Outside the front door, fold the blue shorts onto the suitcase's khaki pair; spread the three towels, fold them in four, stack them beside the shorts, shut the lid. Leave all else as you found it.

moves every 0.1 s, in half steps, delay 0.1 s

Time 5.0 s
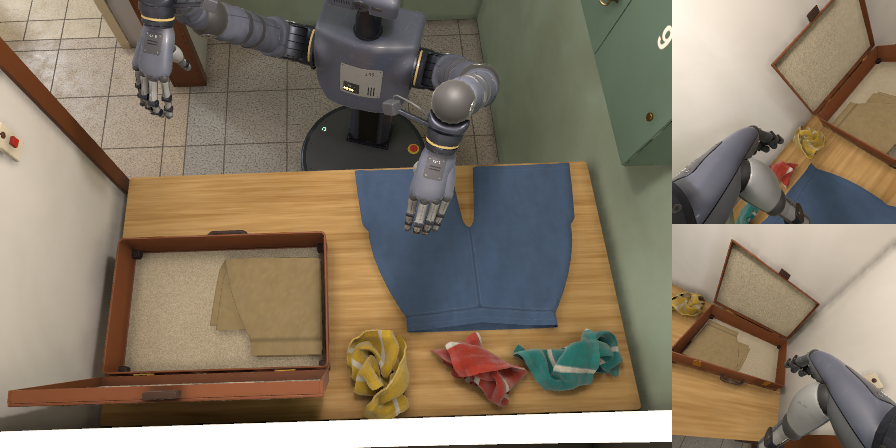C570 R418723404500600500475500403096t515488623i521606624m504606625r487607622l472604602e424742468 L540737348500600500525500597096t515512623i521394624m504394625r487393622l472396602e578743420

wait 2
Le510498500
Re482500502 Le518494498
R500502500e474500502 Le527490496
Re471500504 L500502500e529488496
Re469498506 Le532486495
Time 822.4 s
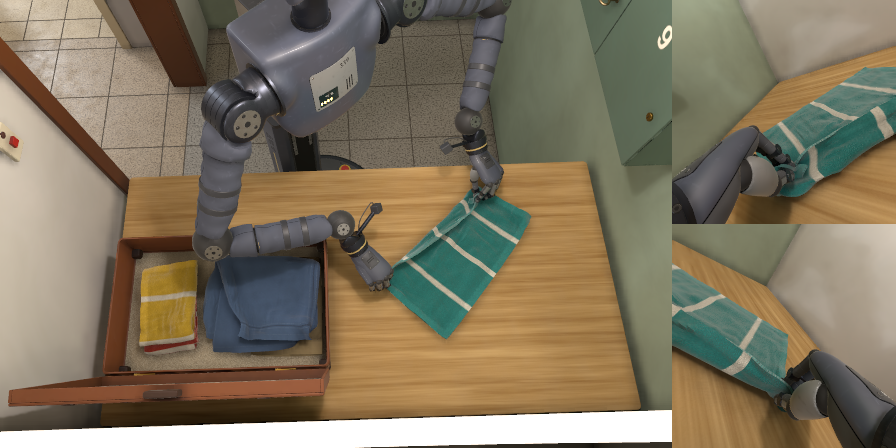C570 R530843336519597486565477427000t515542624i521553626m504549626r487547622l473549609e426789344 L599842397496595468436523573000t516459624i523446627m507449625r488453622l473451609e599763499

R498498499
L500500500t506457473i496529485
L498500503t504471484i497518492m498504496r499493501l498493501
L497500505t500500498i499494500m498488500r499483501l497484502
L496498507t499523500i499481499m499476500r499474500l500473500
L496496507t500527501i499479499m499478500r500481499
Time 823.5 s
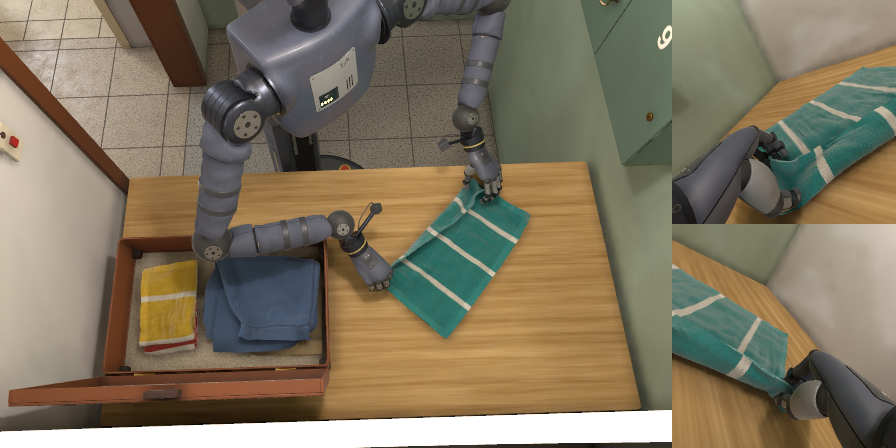C570 R530843336519597486565477427000t515542624i521553626m504549626r487547622l473549609e426789344 L597842399496595468436522573046t515484624i521423625m504423625r487424621l473422609e599762501

L494498506
L494496506
L494496506
L494498506
L496498507
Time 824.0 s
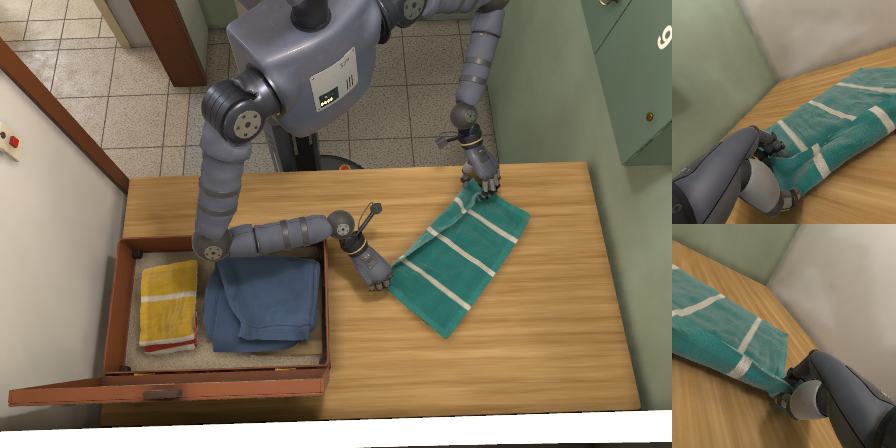C570 R530843336519597486565477427000t515542624i521553626m504549626r487547622l473549609e426789344 L596841400496595468436523573045t515483624i521423625m504424625r487423621l473421609e599761502

L497498505
hold
hold
hold
L504502498512500511500t500495500i500504500m500505500r500505500l500505500
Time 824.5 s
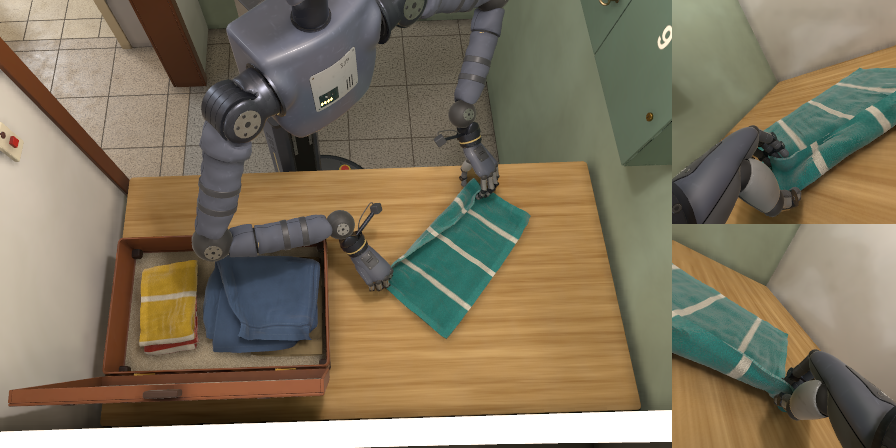C570 R530843336519597486565477427000t515542624i521553626m504549626r487547622l473549609e426789344 L595841401496595468436523573045t515483624i521423625m504424625r487423621l473421609e599761503

R500500500 L506502494523500520500
L510498492528500523500t500495500i500504500m500505500l500505500
L508500491528500523500t500496500i500504500m500505500r500504500l500505500
L506500494516500516500t500496500i500504500m500505500r500504500l500505500
L502500497506500506500t500496500i500504500m500505500r500504500l500505500
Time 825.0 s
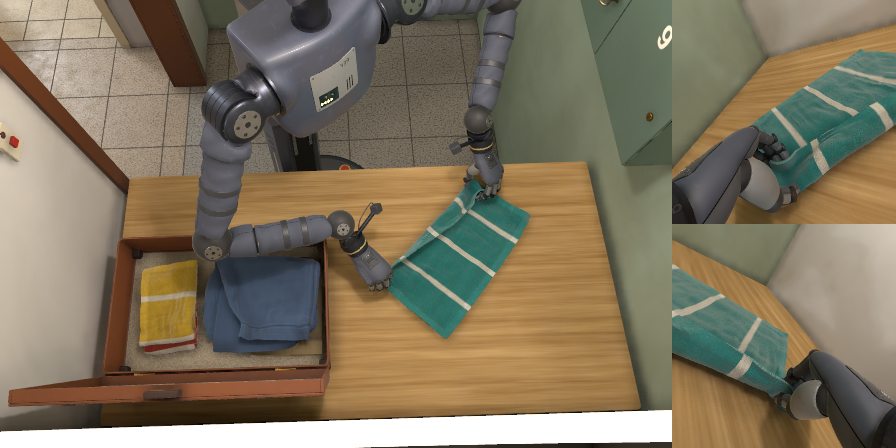C570 R530843336519597486565477427000t515542624i521553626m504549626r487547622l473549609e426789344 L596841400480597487434496575032t515477624i521429625m504431625r487429621l472428609e604757496

L503500499t499496500i500504500m500505500r500504500l500505500
L501500498t499496500i500504500m500505500r500504500l500505500
L502502497t500495500i500504500m500505500r500504500l500505500
L503504495t500495500i500504500m500505500r500504500l500505500
L503504495t500495500i500504500m500505500r500504500l500505500
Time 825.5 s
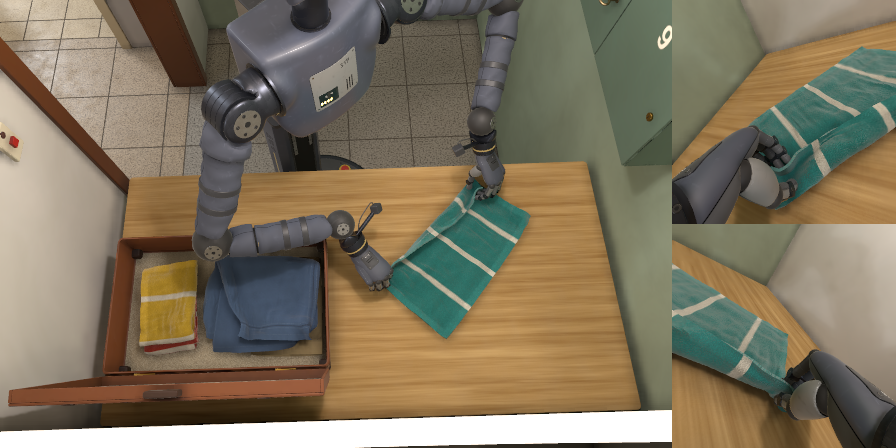C570 R530843336519597486565477427000t515542624i521553626m504549626r487547622l473549609e426789344 L597842400479597488434495575019t515471625i521435625m504439625r487436621l472436609e604756495

L502502497t500495500i500504500m500505500r500504500l500505500
L502502497t500495500i500504500m500505500r500504500l500505500
L502504497t500495500i500504500m500505500r500504500l500505500
Lt500495500i500504500m500505500r500504500l500505500
Lt500495500i500504500m500505500r500504500l501505500
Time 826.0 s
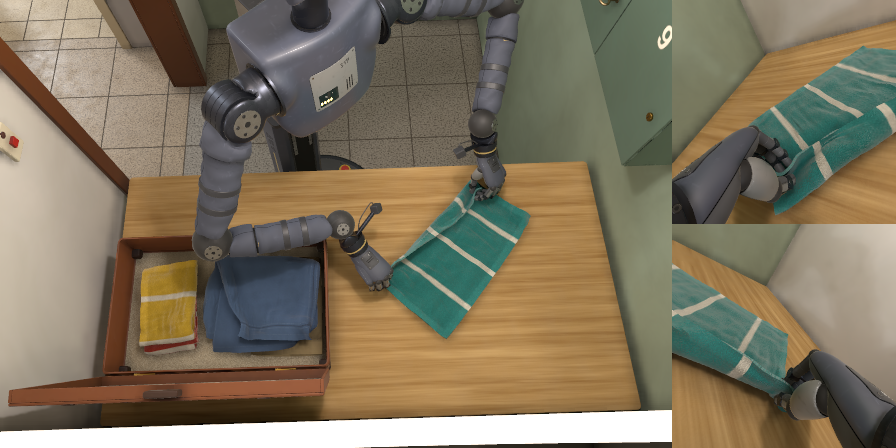C570 R530843336519597486565477427000t515542624i521553626m504549626r487547622l473549609e426789344 L598843399478597488434495575005t515464625i521441625m504446626r487442621l472444609e605757494

Lt500495500i500504500m500506500r500505500l501505500
Lt500494499i500505500m500506499r500505500l500505500
Lt500492499i500505500r500505500
Lt500495499i500505500m500503498r500505500l500502500
Lt500496499i500506499r500505500
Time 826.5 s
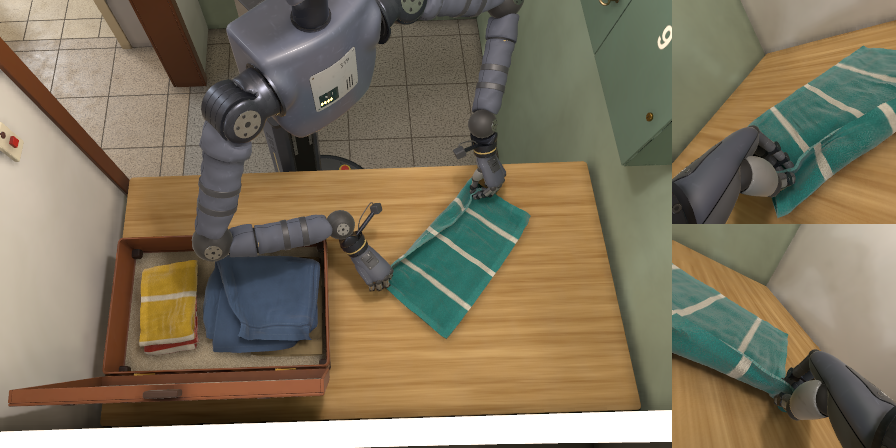C570 R530843336519597486565477427000t515542624i521553626m504549626r487547622l473549609e426789344 L598843399479597488434495575000t515462626i521446626m504449627r487449622l472451609e605757494

Li500508498
Lt502477491i499511495m501508496
Lt504461481i498519491m501512494
Lt507451470i497525486m502515491
hold
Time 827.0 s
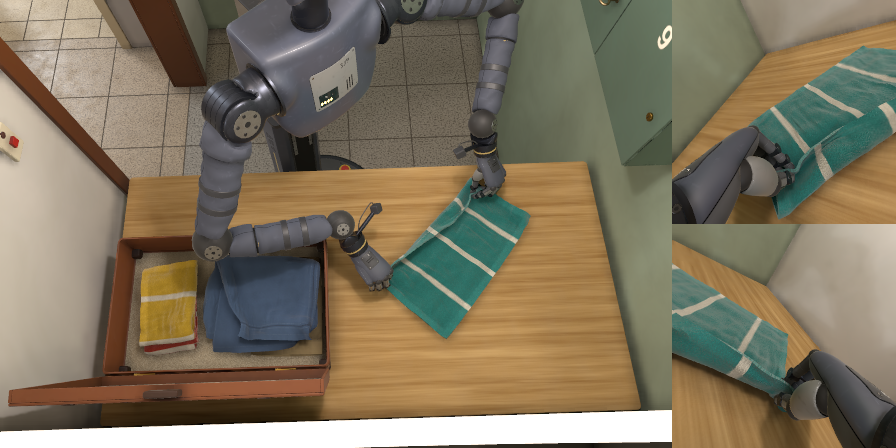C570 R530843336519597486565477427000t515542624i521553626m504549626r487547622l473549609e426789344 L598843399479597488434495575000t515459625i521448626m502451626r487453621l472451609e605757494

Lm504514492
hold
R500498500 L500498500
R500490500503500502500 L501490498497500498500
R500480500505500503500 L502480497492500494500
R499468497505500503500 L504468498486500493500
R501458496506500506500 L505458496481500489500e496484524
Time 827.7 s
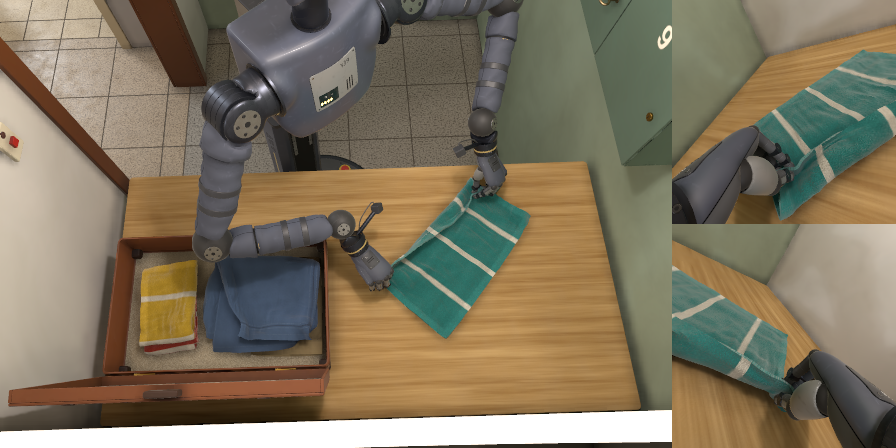C570 R530841336518598488565479427000t515542624i521553626m504549626r487547622l473549609e426789343 L598841398480597485434498575000t515458625i522448626m503451626r487453621l472451609e604757495

R502452494506500506500 L507454493481500489500
R506452492505500503500e511482476 L508454488482500490500
R509452487500500500500e510484478 L513454487486500493500t507456472
R512450482495502497500e508488484 L518450483486502495500
R516448480493500493500e509492487 L518448481488502497500
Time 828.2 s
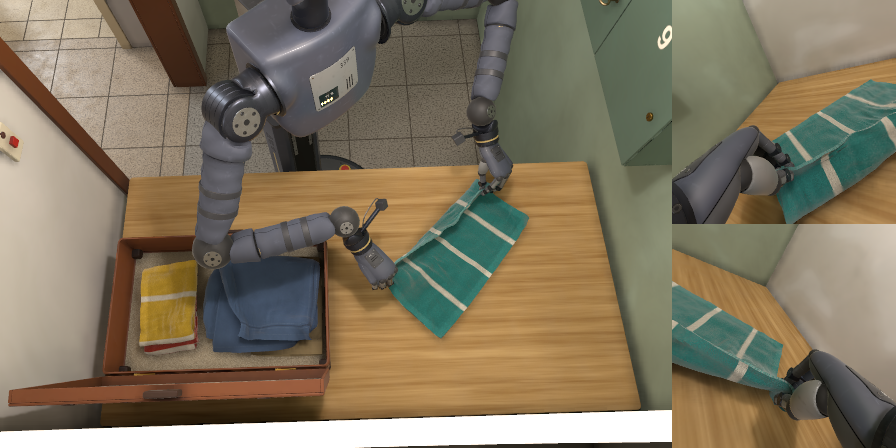C570 R531828334515599491566484426000t515542624i521553626m504549626r487547622l473549609e428785338 L601828396489595470435516574000t515458625i522448626m503451626r487453621l472451609e603753500

R518448481493500493500e511492488 L519448479489502498500
R519448479493500493500e512490486 L521450480489500498500
R520450477493500493500e515490486 L522450478488500497500
R520454475493500496500e516490484 L521452476491502496500
R522454474495500497500e521488483 L522454474494500498500
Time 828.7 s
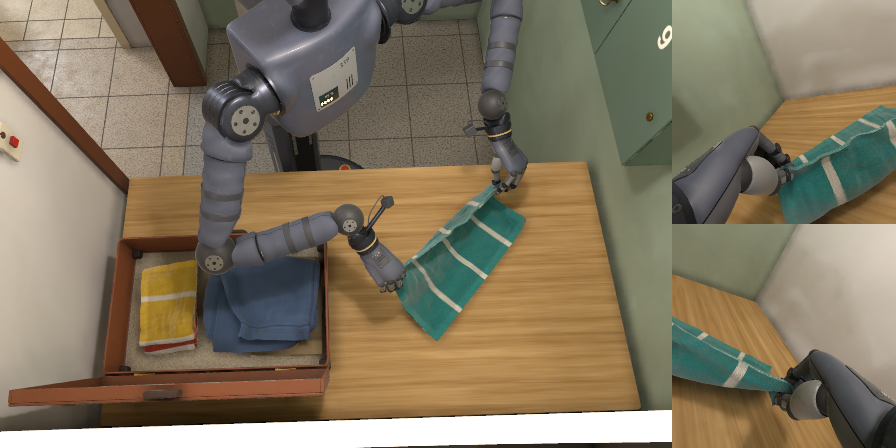C570 R536814328521597485564475428000t515542624i521553626m504549626r487547622l473549609e431782334 L606814390491591460436526573000t515458625i522448626m503451626r487453621l472451609e604748502

R526456469 L526456472
R527458467498500499500 L528460469498500499500
R527458467498500499500 L530460467
R528458469498500496500 L528460469498500499500
R528460469 L528458469
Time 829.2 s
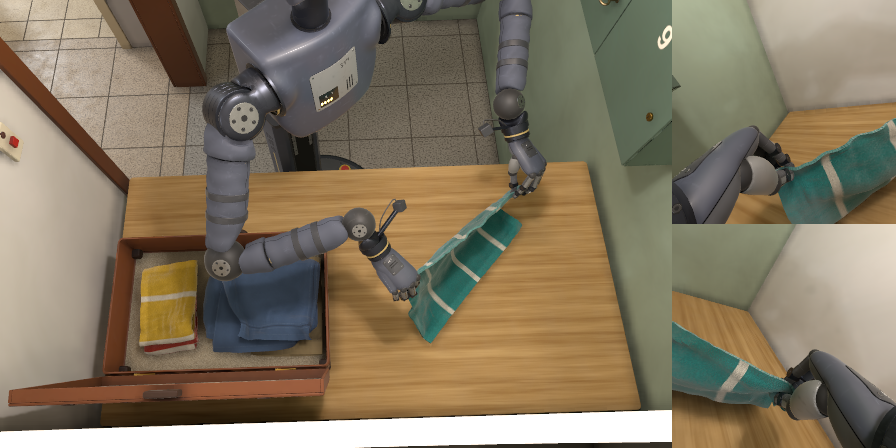C570 R543803320523596482564471428000t515542624i521553626m504549626r487547622l473549609e438779329 L614803382492590457437528572000t515458624i522448626m503451626r487453621l472451609e607746498

R527460467 L528458469498500499500
R527458467498502499500 L527458467497500498500
R527458467 L528460469
R530460467498500499500 L530460467
R530462467e530476481 L531460465
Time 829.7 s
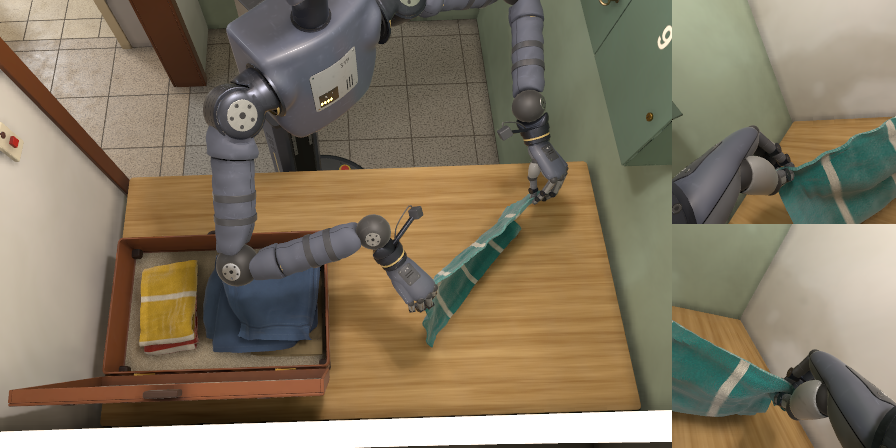C570 R551792311524595481563470428000t515542624i521553626m504549626r487547622l473549609e446775326 L621792373493589456437530572000t515458624i522448626m503451626r487453621l472451609e610744492

R529462464 L531462465
R529462464 L531464465e512484467
R531464465 L531464465
R531464465 L531462465
R531462465 L530462467
